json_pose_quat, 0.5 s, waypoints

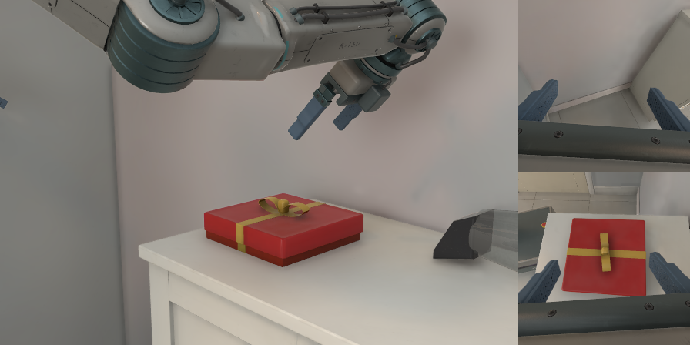R 574 -558 997, 10 67 -74, 99 -15 0, 110. L 655 313 974, 57 -62 -54, -68 -72 11, 110. Camera -283 -964 1138, 84 50 -22, 52 -86 0
{"right": {"position": [0.574, -0.558, 0.997], "rotation": [0.238, -0.706, -0.608, -0.274], "gripper": 0.110}, "left": {"position": [0.655, 0.313, 0.974], "rotation": [0.222, 0.825, -0.298, 0.425], "gripper": 0.110}}

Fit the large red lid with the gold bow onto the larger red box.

{"done": true}
